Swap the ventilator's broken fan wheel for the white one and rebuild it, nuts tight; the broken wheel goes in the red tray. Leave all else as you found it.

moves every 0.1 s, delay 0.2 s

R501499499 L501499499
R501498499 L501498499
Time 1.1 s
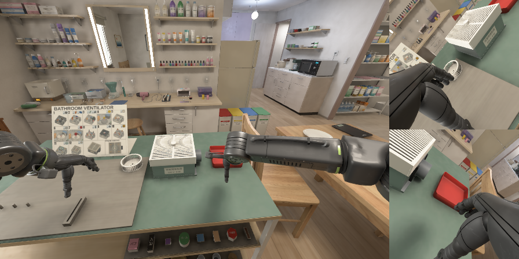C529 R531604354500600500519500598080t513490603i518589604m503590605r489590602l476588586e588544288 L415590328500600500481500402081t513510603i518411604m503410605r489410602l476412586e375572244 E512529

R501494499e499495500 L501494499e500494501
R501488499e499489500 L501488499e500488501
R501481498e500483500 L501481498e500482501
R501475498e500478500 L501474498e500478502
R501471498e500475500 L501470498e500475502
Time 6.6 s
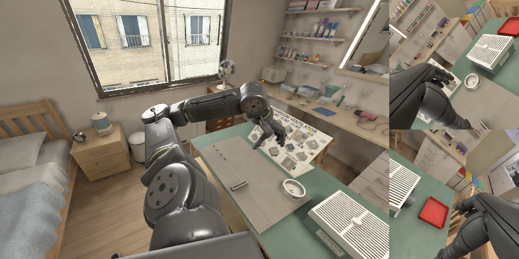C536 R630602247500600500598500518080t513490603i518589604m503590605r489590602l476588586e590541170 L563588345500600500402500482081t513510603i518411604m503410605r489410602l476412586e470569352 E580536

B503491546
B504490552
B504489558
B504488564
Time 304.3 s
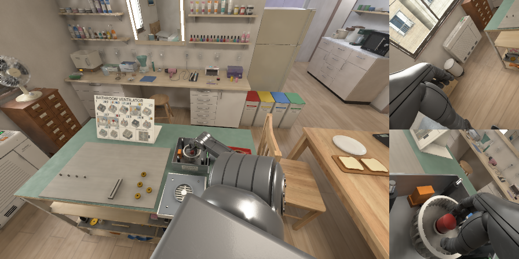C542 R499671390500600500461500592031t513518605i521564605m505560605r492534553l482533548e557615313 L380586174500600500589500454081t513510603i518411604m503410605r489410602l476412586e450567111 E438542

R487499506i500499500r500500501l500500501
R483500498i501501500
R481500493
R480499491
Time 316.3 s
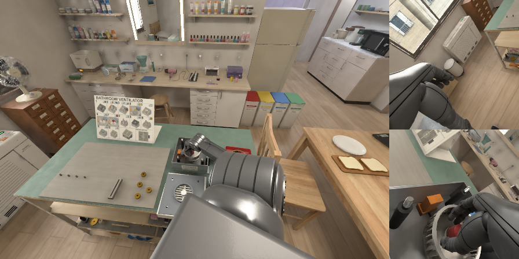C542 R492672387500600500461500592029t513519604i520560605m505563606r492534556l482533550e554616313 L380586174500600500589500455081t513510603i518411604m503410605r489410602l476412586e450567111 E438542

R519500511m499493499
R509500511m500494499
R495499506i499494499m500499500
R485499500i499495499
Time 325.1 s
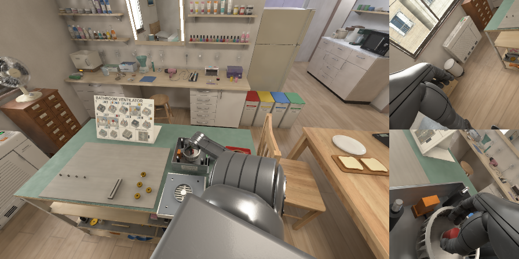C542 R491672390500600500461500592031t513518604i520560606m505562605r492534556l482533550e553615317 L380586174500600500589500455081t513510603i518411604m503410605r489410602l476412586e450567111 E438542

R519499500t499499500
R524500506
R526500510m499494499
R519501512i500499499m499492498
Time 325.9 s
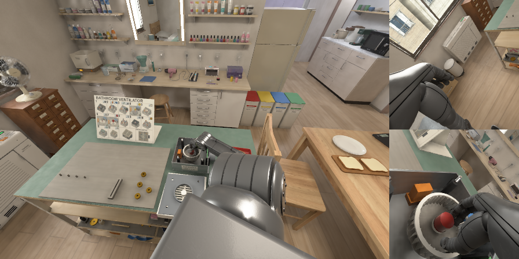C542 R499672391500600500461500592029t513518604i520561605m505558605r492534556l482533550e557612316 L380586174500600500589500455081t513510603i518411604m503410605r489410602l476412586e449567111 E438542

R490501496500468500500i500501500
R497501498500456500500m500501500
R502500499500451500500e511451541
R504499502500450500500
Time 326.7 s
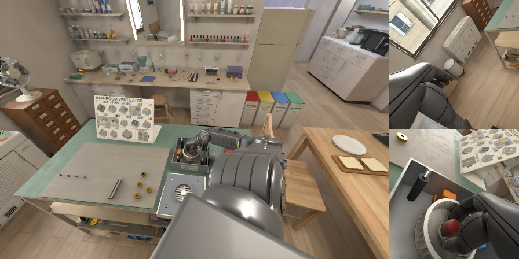C542 R495673390502600499411502545029t513518604i520560605m505561605r492534556l482533550e559598330 L380586174500600500589500455081t513510603i518411604m503410605r489410602l476412586e449567111 E438542

hold
R501499500500499500500
hold
hold
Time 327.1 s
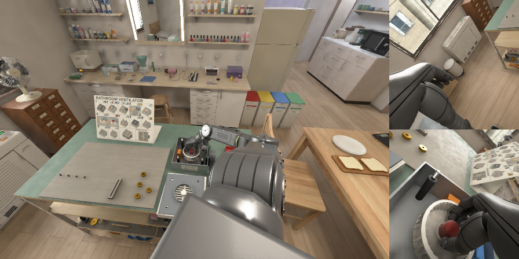C542 R495672391500600500404500530029t513518604i520560605m505561605r492534556l482533550e557598331 L380586174500600500589500455081t513510603i518411604m503410605r489410602l476412586e450567111 E438542

hold
R500500499t500505500i500496500m500495500
R500500499501501501500
Rt500505500i500496500m500495500
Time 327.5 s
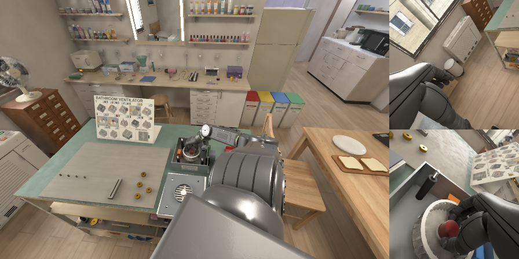C542 R495672391500600500404500529028t513519604i520560605m505560605r492534556l482533550e557598331 L380586174500600500589500455081t513510603i518411604m503410605r489410602l476412586e449567111 E438542

R500500500t500499500i500496500m500495500
R500500500500502500500t500499500i500496500m500500499
R500500500500503500500t500501499i500499500m500499499
R500500499500506500500t501516496i499496499m500494498r500500499l500500499
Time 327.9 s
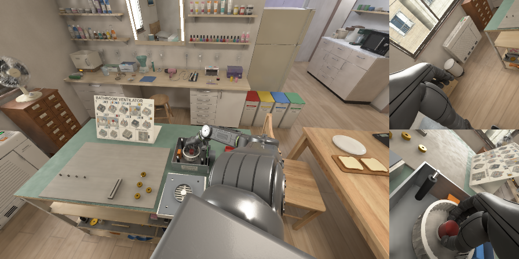C542 R495672391499600500405499530023t513520605i520556605m505556606r492534556l482533550e557598331 L380586174500600500589500455081t513510603i518411604m503410605r489410602l476412586e449567111 E438542

R501500499500512500500t503528490i498490496m499487495r500500497l500500498
R501500499500525499500l501500498e511494497
R501500500500536500500t503525491l501500498
R500499500501531500500t504525490i499489496m500486494r500500498l501500498
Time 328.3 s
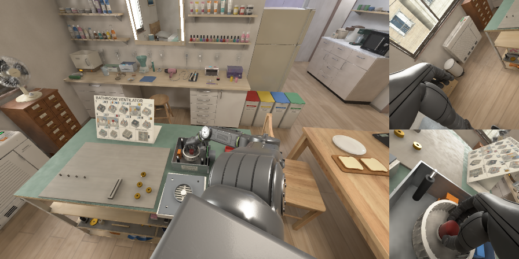C542 R495673391500600500408500538019t512523604i520554605m505555605r492534554l482533549e558598331 L380586174500600500589500455081t513510603i518411604m503410605r489410602l476412586e449567111 E438542

R500499501501520501500t506527489m500484493r500500498l500500498
Rt508530487i498487496m499482492r500500498l500500498
R501499501500503501500t509533485i497487496m498481491r500500498l500500498
Rt510533484r500500498
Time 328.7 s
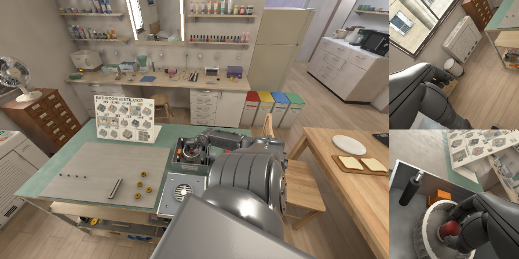C542 R495672391500600501424500565018t509523604i521553604m506556605r492533551l482533546e561598329 L380586174500600500589500455081t513510603i518411604m503410605r489410602l476412586e449567111 E438542

Ri497487495r500500498l500501498
hold
R501499500499511500500
R500500500499529500500t511533485r499501499l500501499e493532475
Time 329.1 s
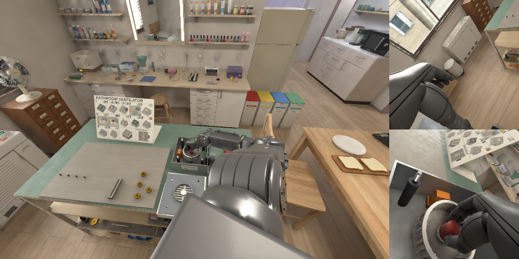C542 R495672391500600501424499565018t509524604i520553605m505556605r492533549l482534544e561598329 L380586174500600500589500455081t513510603i518411604m503410605r489410602l476412586e449567111 E438542

R501499501500536500500
R501499501501529500500
hold
Rt514533485i497486495r500501499
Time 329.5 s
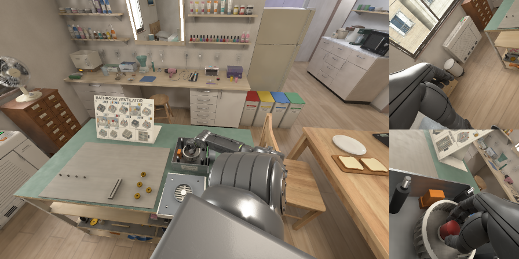C542 R495673390500600500444500583017t508524604i521553605m505556605r491534548l482535543e560605323 L380586174500600500589500455081t513510603i518411604m503410605r489410602l476412586e449567111 E438542

hold
hold
R501499501500514500500t515533484i496486494m499481491r500501500
R501499501500525500500
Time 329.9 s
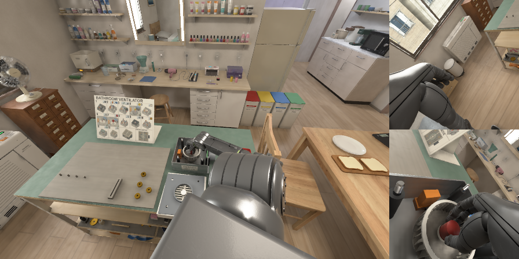C542 R495673391500600501451499587017t508524604i522552605m505556605r492535547l482535543e559609320 L380586174500600500589500455081t513510603i518411604m503410605r489410602l476412586e449567111 E438542

R501499501500525500500
hold
Rt517533483i495484493m503485492
hold
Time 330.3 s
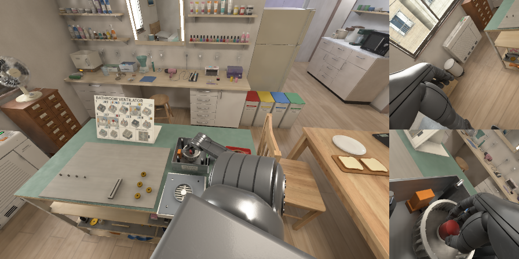C542 R495673391500600501470499595016t507524604i522553605m501553604r492536547l482535543e555614316 L380586174500600500589500455081t513510603i518411604m503410605r489410602l476412586e450567111 E438542

Ri495482492m502489494
R497499499499501500500
hold
hold
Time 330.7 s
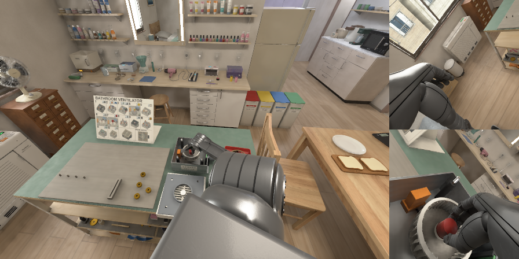C542 R495673391500600501473499596016t511525604i519556605m504551604r492536547l482535543e553615315 L380586174500600500589500455081t513510603i518411604m503410605r489410602l476412586e449567111 E438542

hold
R497498499t508517494i500490497m501494497
Rt501500500i500499500m500499500
Rt500499500i500501500m500501500
Rt501499500i499502500m500502500
Rt502499500i499503500m500502500
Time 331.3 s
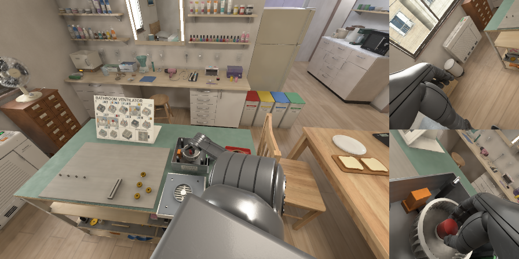C542 R495672391500600500474500597018t509523604i519556605m503551604r492536547l482535543e553615315 L380586174500600500589500455081t513510603i518411604m503410605r489410602l476412586e449567111 E438542

Rt502499500i499503500m500502500
Rt503493500i500508500m501508500r500500501l500500502
R500500499t504492500i501506500m501510500r500498505l500499503
Rt503494500i502503500m502509500l500498505
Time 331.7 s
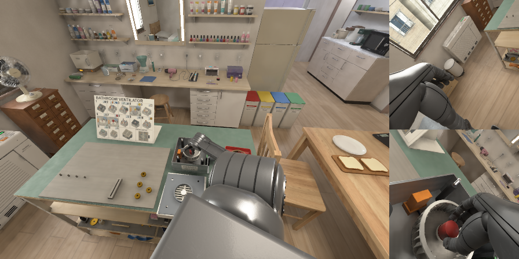C542 R495672391500600500474500597027t510519604i518561605m503556604r492536547l482535543e553615315 L380586174500600500589500455081t513510603i518411604m503410605r489410602l476412586e449567111 E438542

Rt501499500i501499500m502503500r500499503
Ri501499500m502500500r500500502l500500502
Rm501499500r500500502l500500501
Rm500500501l500500501
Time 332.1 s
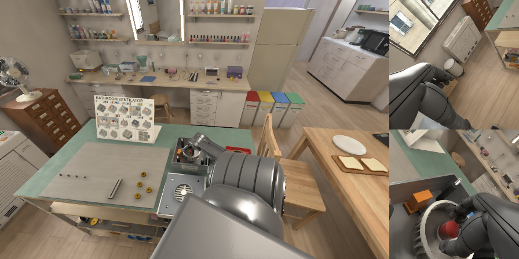C542 R495672391500600500474500597037t512514604i520564605m505564604r492534553l482533548e553616315 L380586174500600500589500455081t513510603i518411604m503410605r489410602l476412586e449567111 E438542

Rm500500501r500500502l501499502
Rr500500502l501500501
Rl501500501
R501498500
R501493500
R501486500500499500500
R500479499500496500500
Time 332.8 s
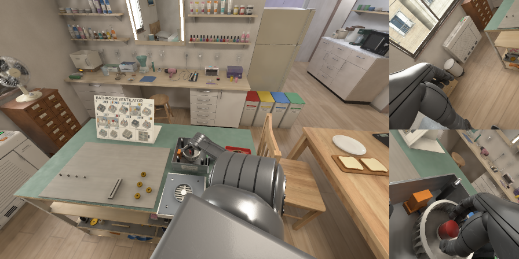C542 R495672391500600500474500597036t512515604i520564605m505564605r492534555l482533550e553615315 L380586174500600500589500455081t513510603i518411604m503410605r489410602l476412586e449567111 E438542

R500474499500491500500
R501469499500483500500
R501465500500475500500
R501463500500471500500
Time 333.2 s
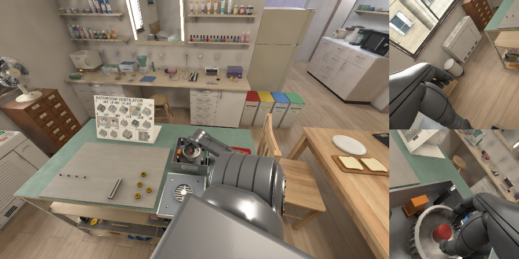C542 R495665391500600500468500595036t512515604i520564605m505564605r492534555l482533550e556613316 L380586174500600500589500455081t513510603i518411604m503410605r489410602l476412586e450567111 E438542

R500464500500472500500
R500471500500477500500
R500478499500482500500
R500486500
